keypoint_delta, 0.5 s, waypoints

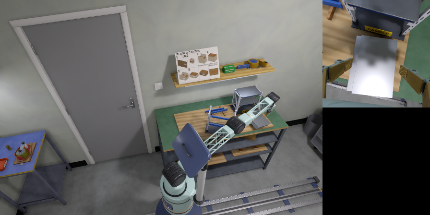R 894 1593 1481, -6 97 24, 96 -1 30, 169. Base. Camera 1678, -5 68 73, 100 8 0

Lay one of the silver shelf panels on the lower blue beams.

R502517500498498499498501499 B500500500
